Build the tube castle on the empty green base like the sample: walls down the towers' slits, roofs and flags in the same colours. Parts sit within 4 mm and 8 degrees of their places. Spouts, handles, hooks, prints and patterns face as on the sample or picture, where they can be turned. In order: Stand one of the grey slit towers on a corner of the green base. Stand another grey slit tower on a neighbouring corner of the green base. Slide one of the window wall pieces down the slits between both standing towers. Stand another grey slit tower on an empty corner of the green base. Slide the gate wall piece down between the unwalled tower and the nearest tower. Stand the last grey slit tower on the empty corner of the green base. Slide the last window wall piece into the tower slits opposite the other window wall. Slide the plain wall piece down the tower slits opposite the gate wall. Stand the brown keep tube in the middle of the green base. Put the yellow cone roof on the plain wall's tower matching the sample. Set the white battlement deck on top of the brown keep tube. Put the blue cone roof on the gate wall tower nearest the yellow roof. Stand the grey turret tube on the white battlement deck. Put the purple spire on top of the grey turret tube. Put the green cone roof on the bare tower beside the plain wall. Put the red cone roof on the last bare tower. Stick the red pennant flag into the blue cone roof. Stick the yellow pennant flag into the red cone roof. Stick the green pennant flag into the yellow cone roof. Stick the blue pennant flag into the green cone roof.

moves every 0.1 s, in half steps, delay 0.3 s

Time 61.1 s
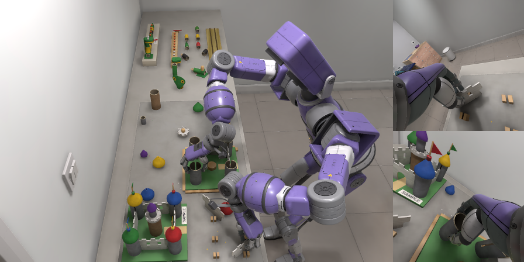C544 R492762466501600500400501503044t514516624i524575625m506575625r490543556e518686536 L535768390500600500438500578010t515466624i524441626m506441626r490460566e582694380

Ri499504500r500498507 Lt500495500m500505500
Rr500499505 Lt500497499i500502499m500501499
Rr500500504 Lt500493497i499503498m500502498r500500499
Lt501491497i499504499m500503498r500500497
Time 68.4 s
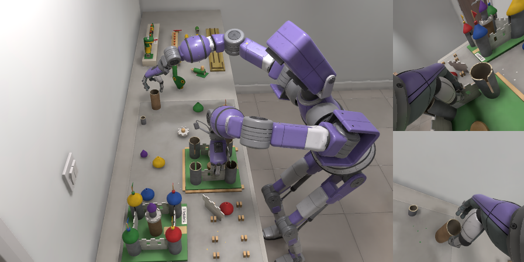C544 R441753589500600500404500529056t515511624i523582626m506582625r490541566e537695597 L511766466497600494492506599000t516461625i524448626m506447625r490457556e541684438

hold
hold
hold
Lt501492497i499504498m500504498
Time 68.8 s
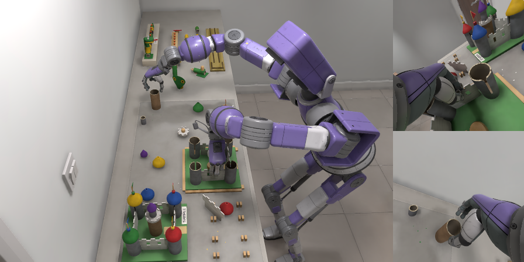C544 R441753589500600500404500529056t515511624i523582626m506582625r490541566e537695597 L510766466498600494492506600000t516461625i524448626m506447625r490457556e541684438

L500502500t499500500i500501500m500501500
L500500500t500501500i500499500m500499500
Lt500501500i500498500m500498500
L500498500t500502500i500498500m500497500
L500496500t500502500i500497500m500497500
L500488500t500506500i500492500m500494500r500502504
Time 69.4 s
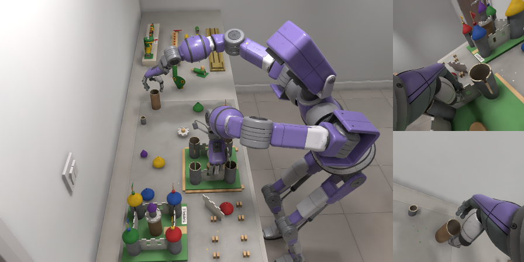C544 R441753589500600500404500529056t515511624i523582626m506582625r490541566e537695597 L510766466498600494492506599002t515463625i525446626m506446626r490457556e541684438

L500478500t500504500i499493500r500501505
L500462500i499496500r500501505
L500448498500502500500r500501505e513466493
L501448490500508500500m500499500r500501504e517460486
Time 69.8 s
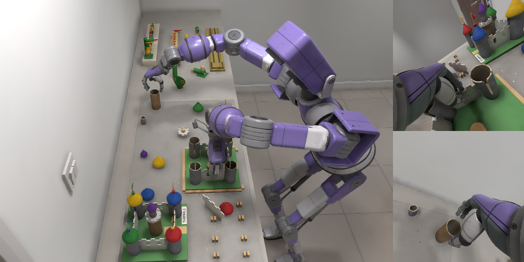C544 R441753589500600500404500529056t515511624i523582626m506582625r490541566e537695597 L510763466498600494492506599013t515467625i524440626m506440625r490458559e542683438

L500458480502514500500r500501503
L499474468502522498500r500501502
L498486456502530498500
L499498450502534498500
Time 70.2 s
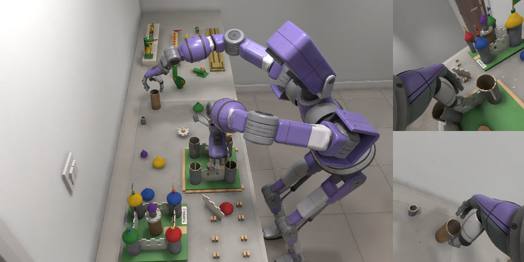C544 R441753589500600500404500529056t515511624i523582626m506582625r490541566e537695597 L510754464497600494497505600014t515468625i524439626m506439626r490459565e545676435

L499502448502536500500
L499504448502538498500
L499504448502538498500
L499504448500538498500
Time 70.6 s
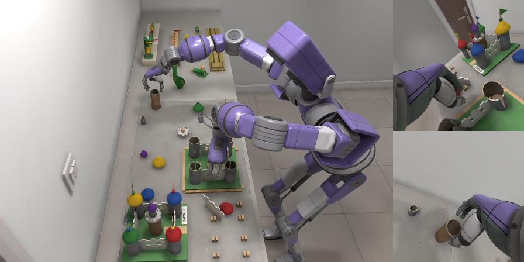C544 R441753589500600500404500528056t515511624i523582626m506582625r490541566e537695597 L510752455497600497520504598014t515468625i524439626m506438626r490460566e550673423

L499504446500538498500e539516425
L499504448502536498500e543522424
L499504448502536498500e549526422
L501504448502538498500e555526427
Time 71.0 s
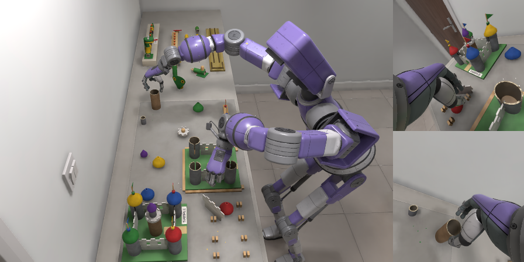C544 R441753589500600500404500528056t515511624i523582626m506582625r490541566e537695597 L509753444498600498546503588014t515468625i524439626m506438626r490460566e557674409

L501506450500536498500e554526435
L500516458500530498500
L499524470500522500500
L500526480500514500500
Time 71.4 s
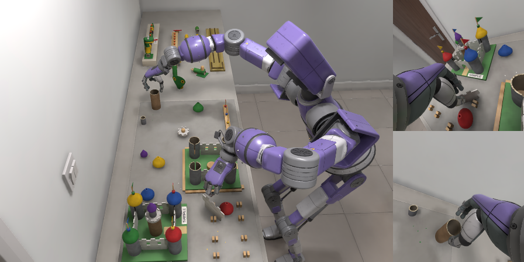C544 R441753589500600500404500529056t515511624i523582626m506582625r490541566e537695597 L509754433500600500568501573014t515468625i524439626m506438626r490460566e568679394

R500500500 L499520490
L500514496
L500508500500500500500
hold
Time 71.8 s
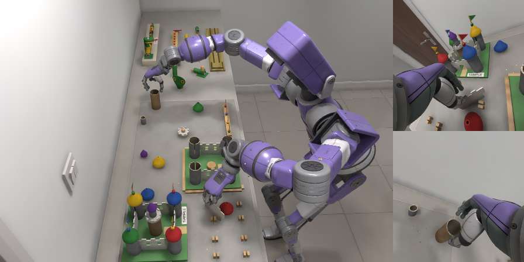C544 R441753589500600500404500528056t515511624i523582626m506582625r490541566e537695597 L509758428500600500576500565014t515468625i524439626m506438626r490460566e572683389

hold
hold
L500512500
L500526500
L500538500
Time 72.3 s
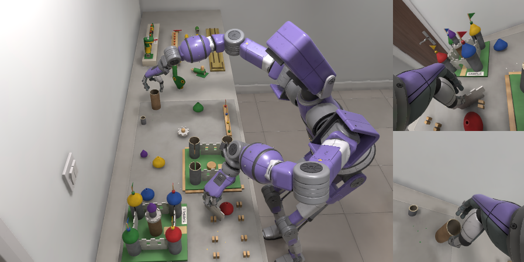C544 R441753589500600500404500529056t515511624i523582626m506582625r490541566e537695597 L509759428500600500576500565014t515468625i524439626m506438626r490460566e572683389

L500542500t500496500i500504500m500503500
L500532500t500493500i500506500m500506500
L500518500i500506500
Lt500494500i500507500m500506500e500514496
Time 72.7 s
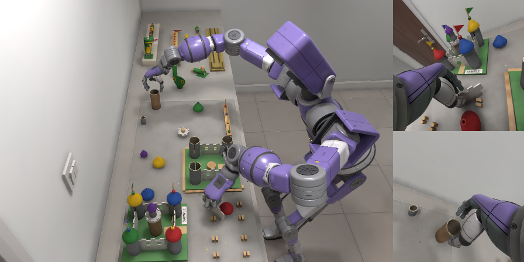C544 R441753589500600500404500529056t515511624i523582626m506582625r490541566e537695597 L509766428500600500576500565013t515467625i524440626m506439626r490460566e570687389

Lt500494500i500506500m500506500
Lt500496499i500503499m500501499
Lt501491497i499503498m499502498r500499498
Lt501490496i499502498r500500497
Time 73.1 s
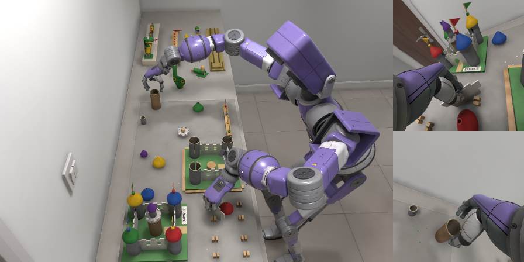C544 R441753589500600500404500529056t515511624i523582626m506582625r490541566e537695597 L509768428500600500576500565000t515461626i524446627m507446626r490460566e569690389

Li500500499m500503498r500500497
L500498500i500500499r500500497
L500488500i500500499r500500497
L500472500
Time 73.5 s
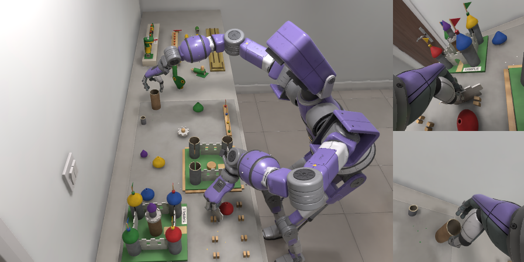C544 R441753589500600500404500529056t515511624i523582626m506582625r490541566e537695597 L509768428500600500576500565000t515461625i523449626m506445625r490460563e569690389

L498452504500502500500t502491497i500500499r500500497
L495436510500504500500
L490424525500508500500
L482418542500514500500i500500499r500499499
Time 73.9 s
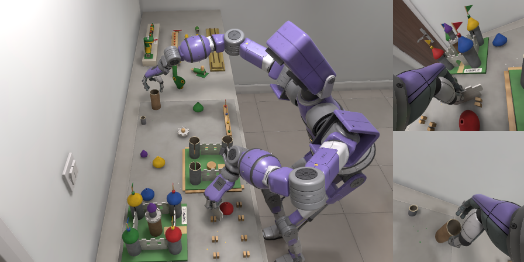C544 R441753589500600500404500529056t515511624i523582626m506582625r490541566e537695597 L509763429500600500576500565000t515461625i524449626m507445625r490460560e571688388

L474416560500518500500e483454533
L471420572498522502500e476450542
L466430583498524502500
L464444589500526502500
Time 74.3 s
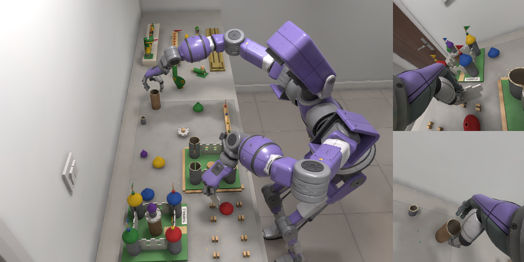C544 R441753589500600500404500529056t515511624i523582626m506582625r490541566e537695597 L506747436500600500581500558000t515461625i524449626m507445625r490459558e570680392

L461468595500530502500
L456482602500532504500e452490564
L456494606500532504500e449496570
L456498608500532504500e453500568
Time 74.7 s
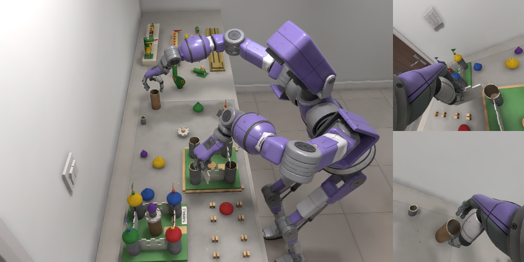C544 R441753589500600500404500529056t515511624i523582626m506582625r490541566e537695597 L499735454498600499591502542000t515461625i524449626m507445625r490459558e562674402

L461508595500530502500e458510560
L469518575500524502500
L479524550500516502500
L487524527502508502500
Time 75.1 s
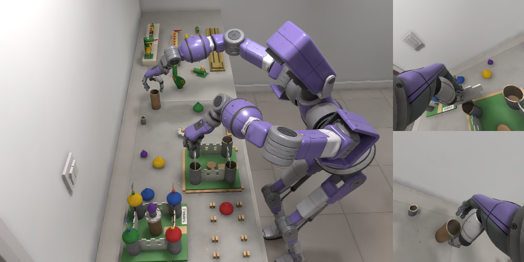C544 R441753589500600500404500529056t515511624i523582626m506582625r490541566e537695597 L490735476496600498598504520000t515461625i524449626m507445625r490459558e553674416

L495516510
L500510502
L500504498
hold
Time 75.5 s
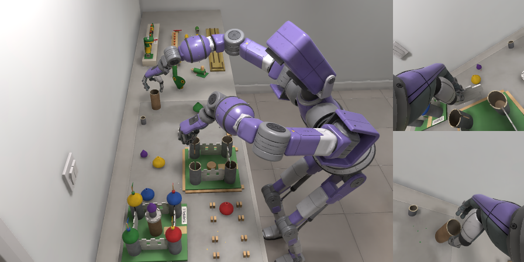C544 R441753589500600500404500529056t515511624i523582626m506582625r490541566e537695597 L487739483496600499599505513000t515461625i524449626m507445625r490459558e549677421

hold
hold
L500510498502492496500
L500522496507484493500
L506532497507486495500
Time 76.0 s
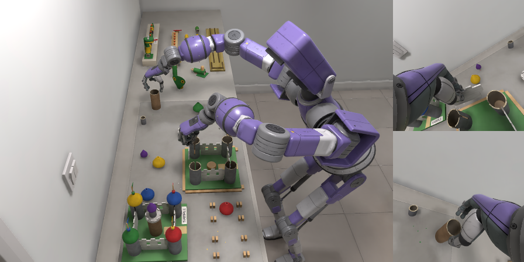C544 R441753589500600500404500529056t515511624i523582626m506582625r490541566e537695597 L487740483495600499599505513000t515461625i524449626m507445625r490459558e549677421

L512536499t503490497i500500499m499502499r500499499
L520532500500498500500e498506500
L524524502
L520516502
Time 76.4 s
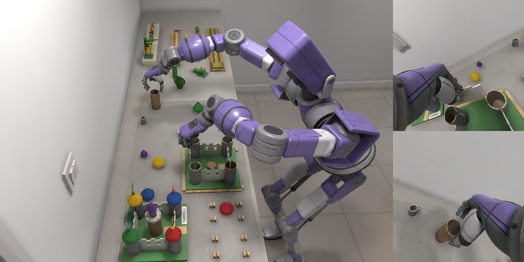C544 R441753589500600500404500529056t515511624i523582626m506582625r490541566e537695597 L488745483499600503598501521000t515461625i524449626m507445625r490459558e548680421

L510512501
L502514498
L498518500
L498520500
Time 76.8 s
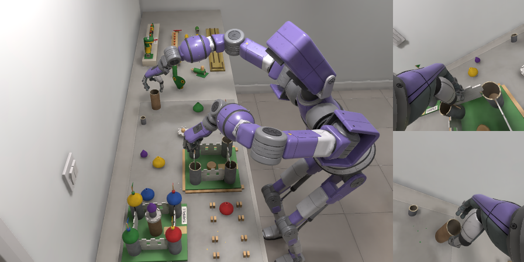C544 R441753589500600500404500529056t515511624i523582626m506582625r490541566e537695597 L492749483498600502598501521000t515461625i524449626m506445625r490458557e548681420

L500518500
L500512498
hold
hold
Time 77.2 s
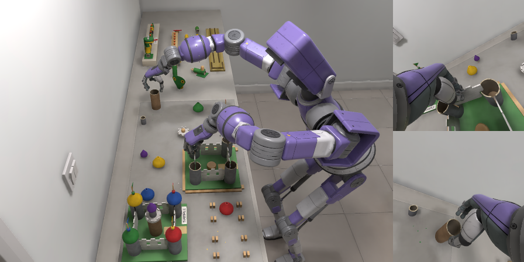C544 R441753589500600500404500529056t515511624i523582626m506582625r490541566e537695597 L491752483498600503598501521000t515461625i524449626m506445625r490458557e547683421

L500500500
Lt503488496i499501498m500503499
L500506502t503483494i499504497m500506498
L500514504t503482493i498506496m500507497
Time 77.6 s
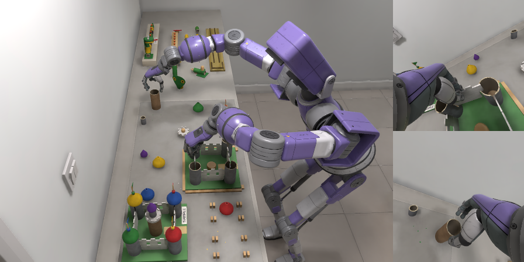C544 R441753589500600500404500529056t515511624i523582626m506582625r490541566e537695597 L491754483499600502598501521000t515461625i524449626m506445625r490458557e547683421

L500522504i498508497m500508497
L500524502r500499499
L500526502m499509496
L498522500e495506508
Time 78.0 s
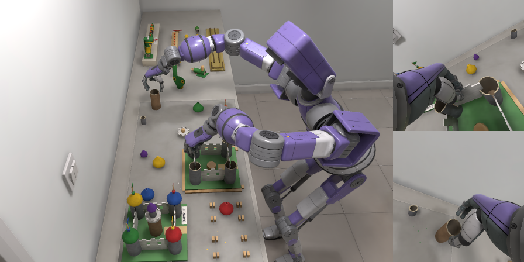C544 R441753589500600500404500529056t515511624i523582626m506582625r490541566e537695597 L492755483498600502598501521000t515459624i524447625m507444626r490458557e546685421

L498518496
L499516494
L499524494
L498530496
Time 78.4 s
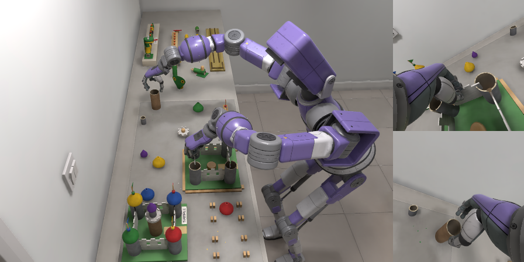C544 R441753589500600500404500528056t515511624i523582626m506582625r490541566e537695597 L491760483498600502598501521000t515459624i523448625m507445625r490457556e545686422

L500534498
L500538500
L500534502t503484494
L500526504
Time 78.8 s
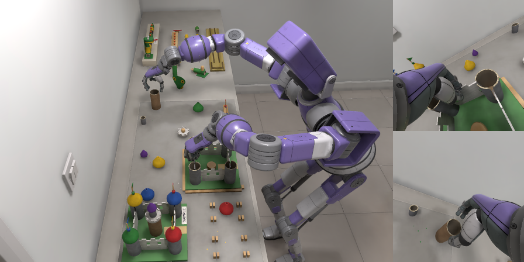C544 R441753589500600500404500528056t515511624i523582626m506582625r490541566e537695597 L491762482498600503598502521000t514459624i523448625m506445625r490457556e545689421

L499516506
L499512510
L499510510
L501508510
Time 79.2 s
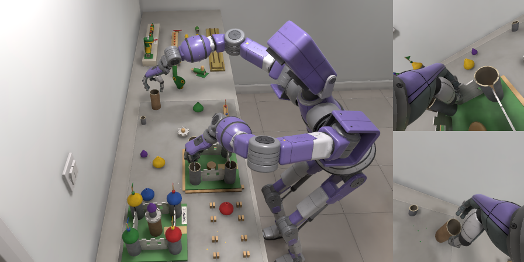C544 R441753589500600500404500529056t515511624i523582626m506582625r490541566e537695597 L491764482498600502598502521000t512459624i523449625m506446625r490457556e545690421

hold
L499510510
hold
hold
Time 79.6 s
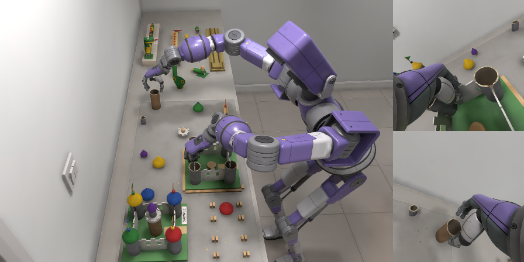C544 R441753588500600500404500528056t515511624i523582626m506582625r490541566e537695597 L491764483498600502598501522000t512459624i523449625m506445625r490457556e544690422

L500504504498500498500t506482493i498507497m499509496
L500498500t507480492i498508496
L500496496494500499500m499510495
L501494494492500499500
L501494494490500499500t505480492
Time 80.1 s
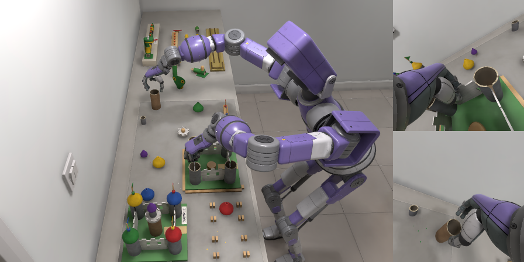C544 R441753589500600500404500529056t515511624i523582626m506582625r490541566e537695597 L491764483499600501598501522000t512459624i523448625m506445625r490457556e544689422

L499496494490500499500
hold
hold
hold
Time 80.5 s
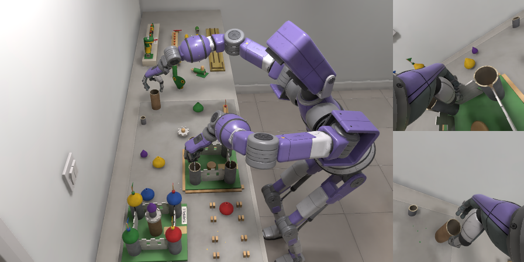C544 R441753589500600500404500529056t515511624i523582626m506582625r490541566e538695597 L491763482499600496598502521000t512459624i523448625m506445625r490457556e544688424

L500502502496500502500e499490510
L499504506492500501500
L499506508490500499500
L499506510490500499500
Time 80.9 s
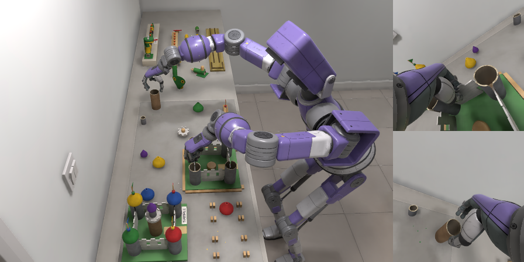C544 R441753589500600500404500529056t515511624i523582626m506582625r490541566e537695597 L491763481499600493598502521000t512459624i523448625m506445625r490457556e544687425

L499504506492500499500
hold
hold
hold
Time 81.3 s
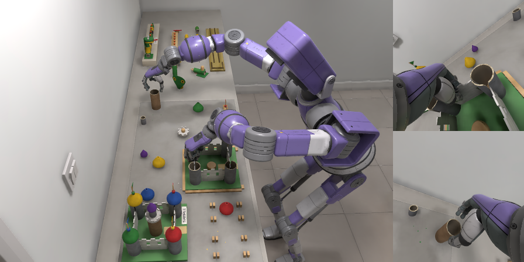C544 R441753589500600500404500529056t515511624i523582626m506582625r490541566e537695597 L491764483499599487598504521000t512459624i523448625m506445625r490457556e542687430

L500506498496500500500m499512494
L500510498492500499500
L500514500488500499500
L500514502488500501500
L500514502488500501500
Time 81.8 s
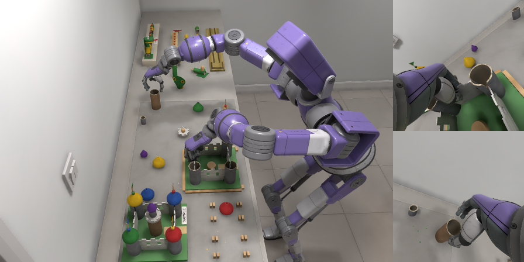C544 R441753589500600500404500529056t515511624i523582626m506582625r490541566e537695597 L491765483499599485598504521000t512459624i523448625m505445625r490457556e542687431

L500514502488500499500
L500514502490498499500
L500512500492498499500e495516508
L500508500e496520496
